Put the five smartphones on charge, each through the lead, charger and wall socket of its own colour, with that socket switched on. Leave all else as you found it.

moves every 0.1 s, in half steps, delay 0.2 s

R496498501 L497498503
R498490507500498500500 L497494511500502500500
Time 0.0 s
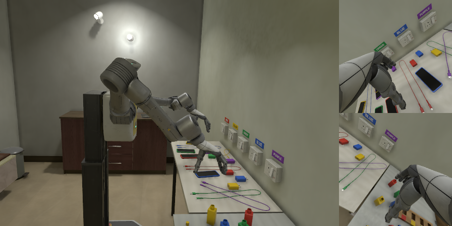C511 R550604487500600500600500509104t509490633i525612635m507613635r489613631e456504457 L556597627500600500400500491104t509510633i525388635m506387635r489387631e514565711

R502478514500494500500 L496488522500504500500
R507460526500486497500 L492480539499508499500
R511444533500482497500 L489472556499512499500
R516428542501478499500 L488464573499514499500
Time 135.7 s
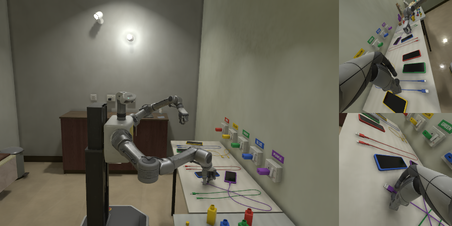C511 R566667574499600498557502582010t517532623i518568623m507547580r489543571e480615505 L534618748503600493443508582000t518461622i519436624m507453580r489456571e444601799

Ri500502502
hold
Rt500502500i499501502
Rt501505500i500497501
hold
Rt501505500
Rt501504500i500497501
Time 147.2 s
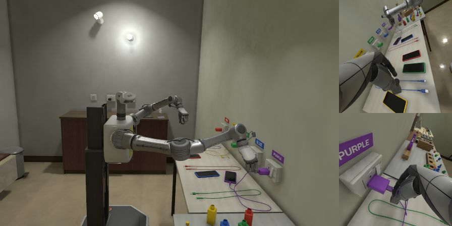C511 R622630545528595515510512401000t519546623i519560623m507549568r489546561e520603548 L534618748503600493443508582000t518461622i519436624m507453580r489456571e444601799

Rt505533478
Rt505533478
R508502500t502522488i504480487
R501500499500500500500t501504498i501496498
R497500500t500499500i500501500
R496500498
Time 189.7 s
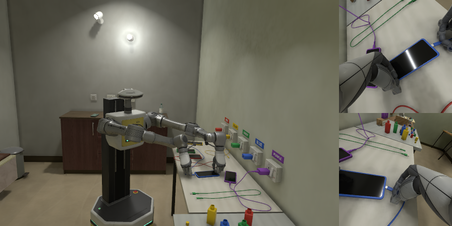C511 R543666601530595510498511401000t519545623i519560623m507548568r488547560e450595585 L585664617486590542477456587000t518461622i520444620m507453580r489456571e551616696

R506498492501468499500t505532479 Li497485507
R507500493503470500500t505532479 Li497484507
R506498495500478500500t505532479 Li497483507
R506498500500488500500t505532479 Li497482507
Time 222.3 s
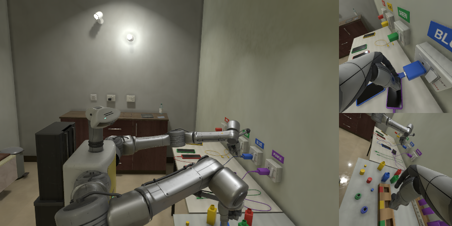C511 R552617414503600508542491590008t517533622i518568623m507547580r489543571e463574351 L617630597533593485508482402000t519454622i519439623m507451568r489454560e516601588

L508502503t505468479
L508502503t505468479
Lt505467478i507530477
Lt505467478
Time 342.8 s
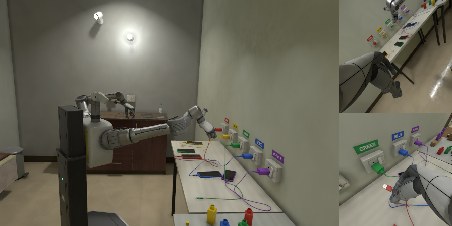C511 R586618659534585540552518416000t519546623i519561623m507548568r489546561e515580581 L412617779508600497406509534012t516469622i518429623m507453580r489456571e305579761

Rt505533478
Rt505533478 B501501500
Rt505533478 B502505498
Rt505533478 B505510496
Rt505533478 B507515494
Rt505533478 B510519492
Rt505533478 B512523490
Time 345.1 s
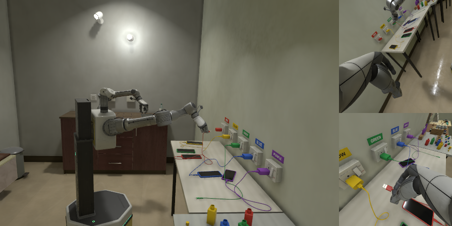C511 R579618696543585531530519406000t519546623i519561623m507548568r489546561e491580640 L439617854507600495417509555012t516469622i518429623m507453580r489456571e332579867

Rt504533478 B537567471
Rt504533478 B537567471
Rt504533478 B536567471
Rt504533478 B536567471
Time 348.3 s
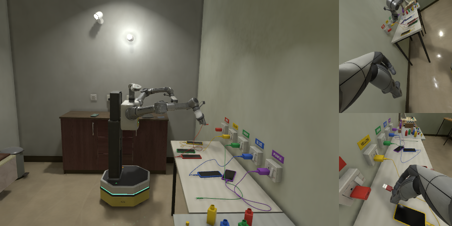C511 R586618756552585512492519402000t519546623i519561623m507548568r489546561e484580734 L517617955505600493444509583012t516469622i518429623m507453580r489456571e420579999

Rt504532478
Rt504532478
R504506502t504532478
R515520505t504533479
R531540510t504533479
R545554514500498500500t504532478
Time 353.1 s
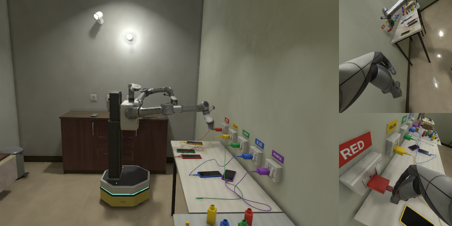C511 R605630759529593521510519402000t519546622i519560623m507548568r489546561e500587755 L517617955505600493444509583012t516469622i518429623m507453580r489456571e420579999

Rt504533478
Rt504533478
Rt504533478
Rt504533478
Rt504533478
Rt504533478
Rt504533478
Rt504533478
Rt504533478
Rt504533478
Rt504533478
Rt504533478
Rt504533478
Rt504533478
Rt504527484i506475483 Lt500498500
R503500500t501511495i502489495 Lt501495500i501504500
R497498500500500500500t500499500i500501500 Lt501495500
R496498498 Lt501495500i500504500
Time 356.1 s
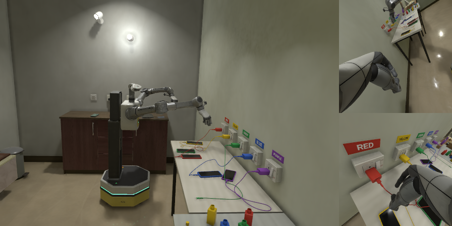C511 R588618756510596527562516423011t517532622i518571624m507547578r489543571e482580732 L517617955505600493444509583000t518459622i519439624m507453580r489456572e420579999

R448498493493426501500
R449504492493424501500
R449508492494424500500
R451518493494426497500
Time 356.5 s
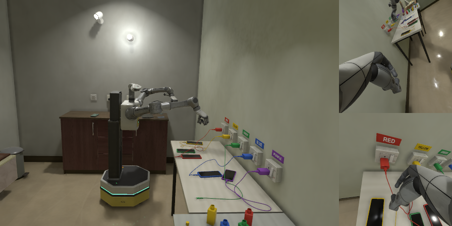C511 R577618754495597522593513466011t517532622i518571624m507547580r489543571e471580723 L517617955505600493444509583000t518459622i519439624m507453580r489456572e420579999

R455526495494426497500
R462536497494426497500e486512488
R470542500494424497500e499514496
R477548499495424494500
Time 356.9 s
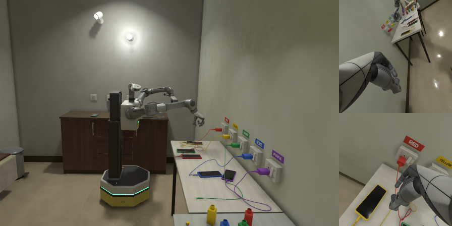C511 R567624753487598512598510519011t517532622i518571624m507547580r489543571e464582718 L517617955505600493444509583000t518459622i519439624m507453580r489456572e420579999

R480550499496426493500
R485554498497426494500
R487552501499426493500
R490554501499426493500
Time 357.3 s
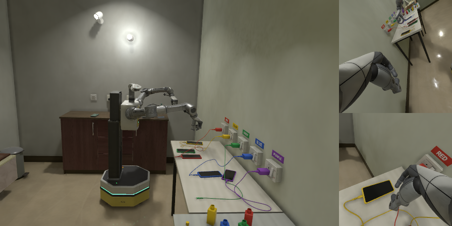C511 R563635752489599501574508567011t517532622i518570624m507547580r489543571e466587717 L517617955505600493444509583000t518459622i519439624m507453580r489456572e420579999

R492552500499426493500e544534525
R493552501500426492500e551534529
R493552501502426493500e551538535
R492546500502436493500
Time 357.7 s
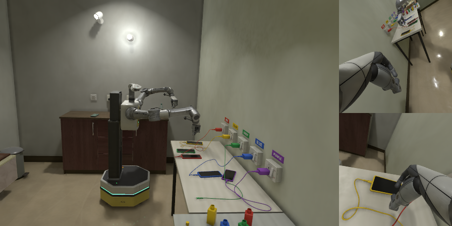C511 R562646752496600497529504596011t517532622i518570624m507547580r489543571e474595721 L517617955505600493444509583000t518459622i519439624m507453580r489456572e420579999

R494534500502450496500
R496518498501470499500
hold
hold
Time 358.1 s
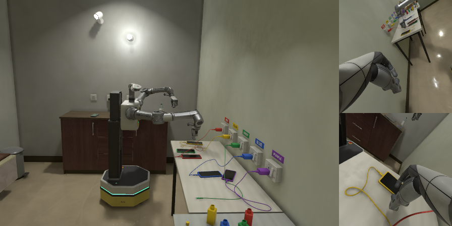C511 R561654752500600498492502600011t517532622i518570624m507547580r489543571e481601726 L517617955505600493444509583000t518459622i519439624m507453580r489456572e420579999

R497498500
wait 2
B500499500
B499496500
R497498500 B499490500
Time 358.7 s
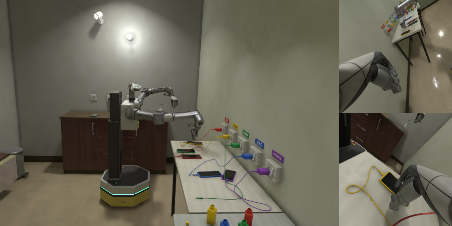C511 R561654752500600498491502600011t517532622i518570624m507547580r489543571e481601727 L517617955505600493444509583000t518459622i519439624m507453580r489456572e420579999

B498484500
B497479501
B496474501
B496468501
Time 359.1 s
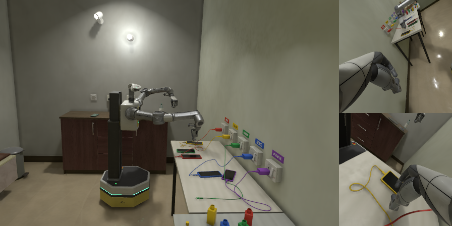C511 R561654747500600497491503600011t517532622i518570624m507547580r489543571e481601720 L517617951505600492444509582000t518459622i519439624m507453580r489456572e419579998

B496463500
B495458501
B494454501
B493450501
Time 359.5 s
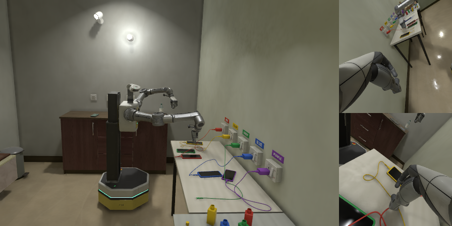C511 R560654733500600497491503600011t517532622i518570624m507547580r489543571e480601705 L516617937505600493444509582000t518459622i519439624m507453580r489456572e418579983

B493446501
B493441501
B492438501
B491435501
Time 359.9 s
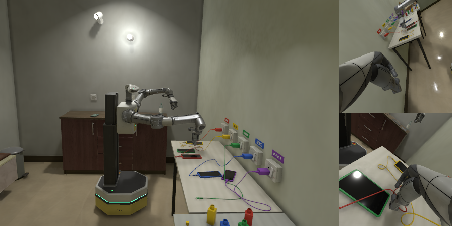C511 R559654712500600497491503600011t517532622i518570624m507547580r489543571e479601683 L514617915505600493444509582000t518459622i519439624m507453580r489456572e416579960

B491432502
B491430502
B491429501
B491428501
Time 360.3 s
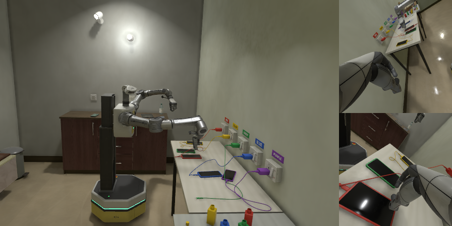C511 R558654684500600498490502599011t517532622i518570624m507547580r489543571e478601654 L512617887505600493443509582000t518459622i519439624m507453580r489456572e414579931

B491426501
B490425502
B490425502
B490425502
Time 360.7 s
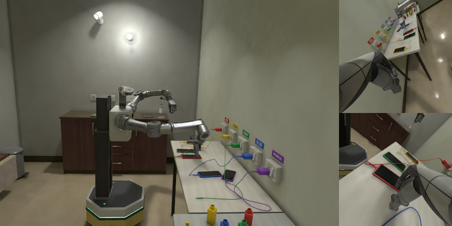C511 R557654653500600498490502599011t517532622i518570624m507547580r489543571e477601623 L511617856505600493443509582000t518459622i519439624m507453580r489456572e412579900

B491425501
B491426501
B491428501
B491430502
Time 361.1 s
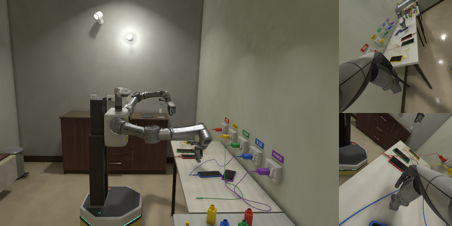C511 R556654622500600498489502599011t517532622i518570624m507547580r489543571e476601591 L509617824505600493443509581000t518459622i519439624m507453580r489456572e410579868

B491432502
B491434501
B492437501
B493441501
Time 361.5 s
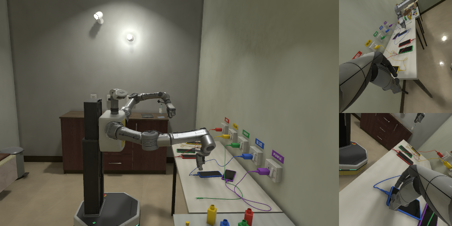C511 R555654593500600498489502599011t517532622i518570624m507547580r489543571e476601562 L507617795505600493442509581000t518459622i519439624m507453580r489456572e408579838

B493445501
B493449501
B494453501
B494457501
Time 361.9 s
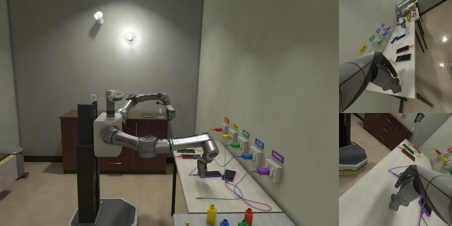C511 R555654568500600498489502599011t517532622i518570624m507547580r489543571e475601538 L506617770505600493442508581000t518459622i519439624m507453580r489456572e407579814

B495462501
B496467501
B497472501
B497477500
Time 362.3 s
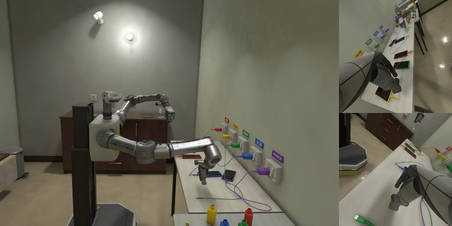C511 R554654550500600498488502599011t517532622i518570624m507547580r489543571e475601522 L505617752505600493442508581000t518459622i519439624m507453580r489456572e406579798

B498483500
B498489500
B499494500
hold
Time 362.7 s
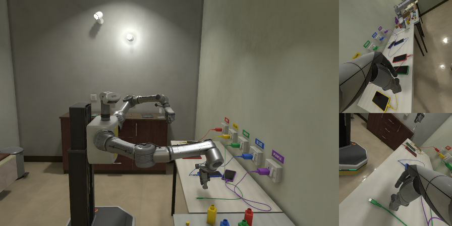C511 R554654542500600498488502599011t517532622i518570624m507547580r489543571e475601514 L504617743505600493442508581000t518459622i519439624m507453580r489456572e405579790

hold
hold
hold
hold
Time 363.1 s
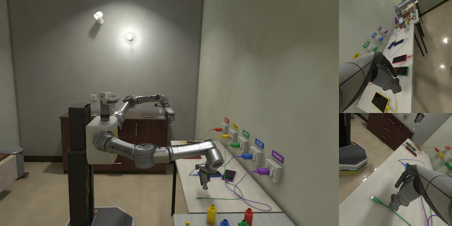C511 R554654541500600498488502599011t517532622i518570624m507547580r489543571e475601513 L504617743505600493442509581000t518459622i519439624m507453580r489456572e406579789

R491498481t500503500i500498500
R483500464500502500500t500503499i500497499
R481506458t501512496i502488495m500500498r500501498
R483512467499502499500t500501500i500498500m500501500r500500501
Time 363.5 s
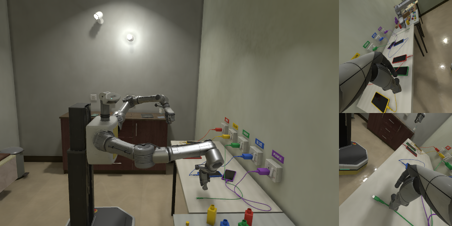C511 R553654537500600498489502599008t517534622i518569624m507547580r489543571e473601512 L504617743505600493442509581000t518459622i519439624m507453580r489456572e406579789

R491510481t500507498i501494498m500500499r500500499
Rt499495502i499504503m500500501r500500501
hold
Ri499504502r500500501
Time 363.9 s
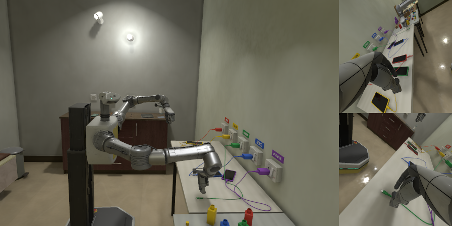C511 R551656533501600497490503599000t518539621i519563622m507547579r489543570e471601510 L504617743505600493442509581000t518459622i519439624m507453580r489456572e406579789

Ri500501500
hold
R497506500
R497520500500498500500
R499532501500496500500
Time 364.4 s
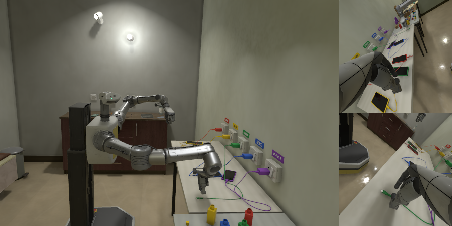C511 R551657533500600497490503599006t517534622i518567624m507547580r489543571e471602510 L504617743505600493442509581000t518459622i519439624m507453580r489456572e406579789

R499536501501496499500
R497534500
R497526500
R499518501
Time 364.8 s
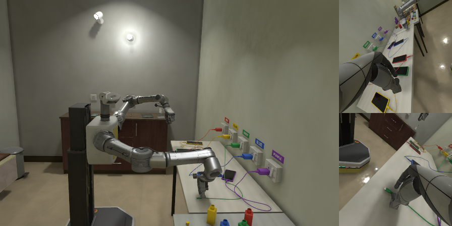C511 R551664533501600498488502599006t517534622i518567624m507547580r489543571e472605510 L504617743505600493442509581000t518459622i519439624m507453580r489456572e406579789

R497516503
R497512500
hold
Ri499502502
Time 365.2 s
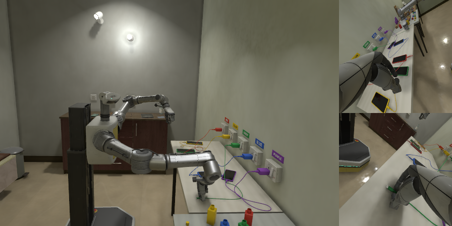C511 R551667533501600498488502599006t517534622i519565622m507547580r489543571e472607510 L504617743505600493442509581000t518459622i519439624m507453580r489456572e406579789

Rt500501500
hold
R497510500t501503500i500499502
Rt501504500i500497501
R497510497
Rt501504501i500497502
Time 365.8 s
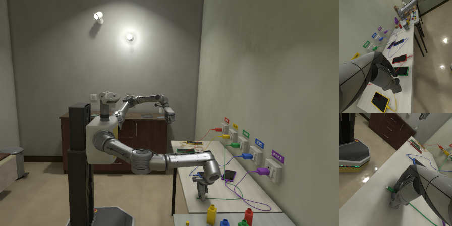C511 R551667533501600498488502599003t517536622i519564622m507547580r489543571e472607510 L504617743505600493442509581000t518459622i519439624m507453580r489456572e406579789

hold
Rt501504501i500498502
Rt501505500i500497501
Rt501505500i500497501
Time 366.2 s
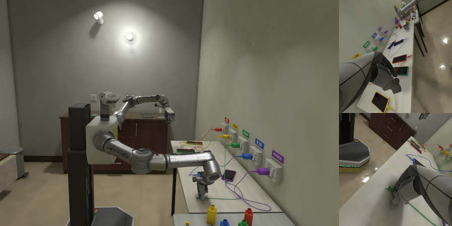C511 R551667533501600498488502599000t518540622i519561623m507547580r489543571e472607510 L504617743505600493442509581000t518459622i519439624m507453580r489456572e406579789

R497512497t500500501i500499501
Rt500504498i500497499m500500499r500500499
Rt501505498i501496499r500500498
Rm500500498
R497512497t500505499
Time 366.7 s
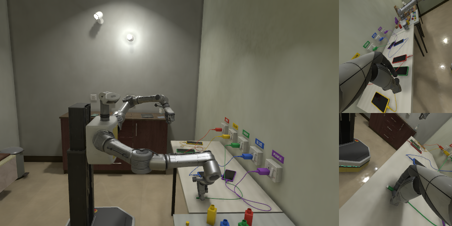C511 R551667533501600498488502599000t518542622i519559622m507547579r489543571e472607510 L504617743505600493442509581000t518459622i519439624m507453580r489456572e406579789

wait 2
R497510497
R497508497
R497506497e506498503
R497504497e506496503
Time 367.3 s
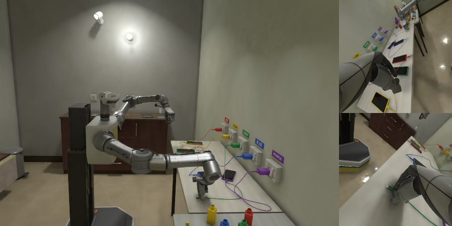C511 R551667533501600498488502599000t518543622i520559622m507547578r489543569e472607510 L504617743505600493442509581000t518459622i519439624m507453580r489456572e406579789

R497502497
R497500497
R497498497
R496494498m500500499r500501499
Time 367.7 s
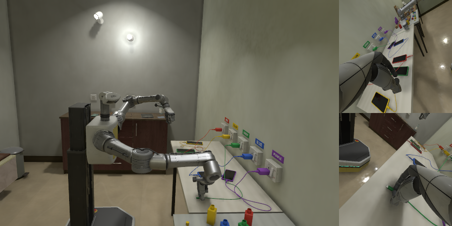C511 R551667533501600498488502599000t518543622i520559623m507547578r489543569e472606510 L504617743505600493442509581000t518459622i519439624m507453580r489456572e406579789

R497488500
R497480500t500505498i500495498r500500499
R497476500t501506498i501494497
R497474500
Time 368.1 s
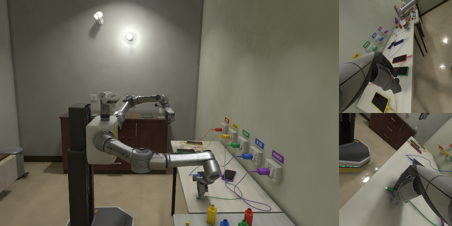C511 R551665533501600498488502599000t518543622i520559623m507547577r489544568e472605510 L504617743505600493442509581000t518459622i519439624m507453580r489456572e406579789

R499472501t501508497i501493496m500500499r500500499
R500476500t501509497i501492496
hold
R497496500t501510496i502491495m500500499
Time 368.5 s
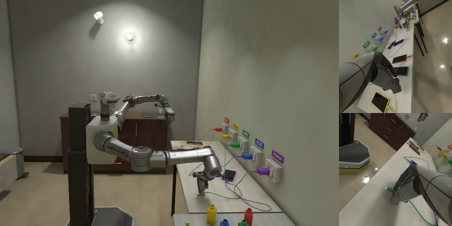C511 R551660533501600498488502599000t518543622i519559623m507547576r489544567e471603510 L504617743505600493442509581000t518459622i519439624m507453580r489456572e406579789

Rt501511495i502490494
hold
Rt501512495i502488494m500500499r500501499
Rt501513494i502487493
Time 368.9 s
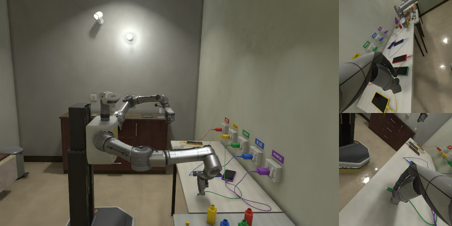C511 R551659533501600498488502599000t518544623i520559623m507547575r489544567e471603510 L504617743505600493442509581000t518459622i519439624m507453580r489456572e406579789

Rt501514494
Rt502515493i503486492r500500499
Rt502515493m500500499
Rt502516492i503485491
Rt502517492i503484491r500500499
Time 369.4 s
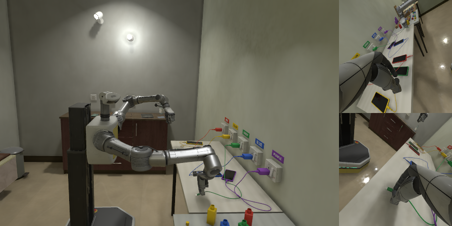C511 R551659533501600498488502599000t518544623i519559623m507547574r489545566e471603510 L504617743505600493442509581000t518459622i519439624m507453580r489456572e406579789

R490498498t502517492i503483490
R476496495t502518491i502482489m500501499
R457494491t502519490i503482488
R440494487t502520490i503481488
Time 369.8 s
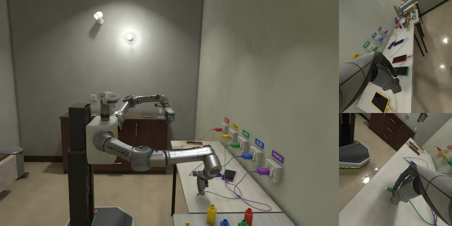C511 R550659533501600498488503599000t518544623i520559624m507547573r489545565e469603508 L504617743505600493442509581000t518459622i519439624m507453580r489456572e406579789

R426492483t503520490r500500499e438474459
R417492480501500501500t503521489i504480487m500500499
R413492481t503522488i504479486
R412492480t503522488
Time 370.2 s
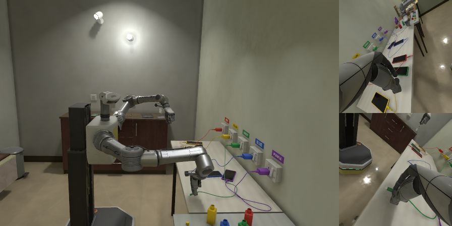C511 R537658529501600497488503599000t519544623i520559624m507548573r489545564e455597499 L504617743505600493442509581000t518459622i519439624m507453580r489456572e406579789

R413492479t503523488i505478485r500501499
R415490480t503524487
R417492483t503524487i505477484m500500499
R423492483t503525486
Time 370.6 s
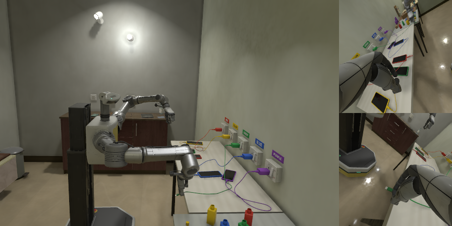C511 R519657525501600497488503599000t519544623i519559623m507548572r489545563e438591492 L504617743505600493442509581000t518459622i519439624m507453580r489456572e406579789

R434494484t503526486i505476483
R445494487t503526485i505475482
R458496489t504527484m500500499r500500499
R471496494t504527484i506474481
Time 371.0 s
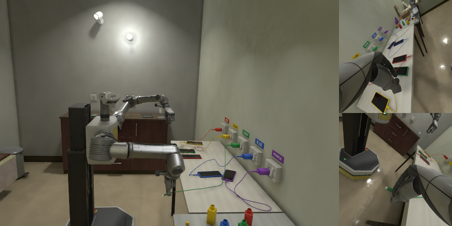C511 R504656522501600498488503599000t519544623i520559624m507548571r489546563e426584490 L504617743505600493442509581000t518459622i519439624m507453580r489456572e406579789

R483498496t504528484i506474480
Rt504529483i506473479
R497498500t504529482
Rt504530482i507472478m500500499
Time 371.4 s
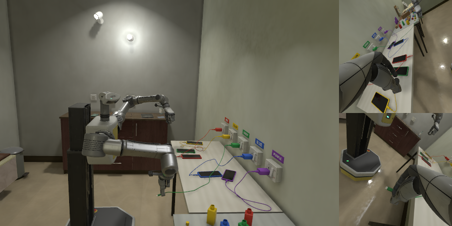C511 R498655520501600498488502599000t519544623i519559623m507548570r489546562e422582490 L504617743505600493442509581000t518459622i519439624m507453580r489456572e406579789

Rt504530482r500501499
Rt504531481i507471477
Rt504532480i507471476
Rt504532480i507470476m500501499
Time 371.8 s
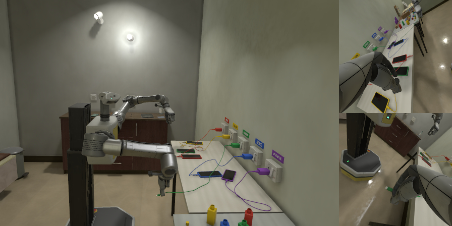C511 R498655520500600498487502599000t519544623i519559623m507548569r489546561e422582490 L504617743505600493442509581000t518459622i519439624m507453580r489456572e406579789

Rt505533479i508470475
Rt505533479r500500499
Rt505533479
Rt505533479
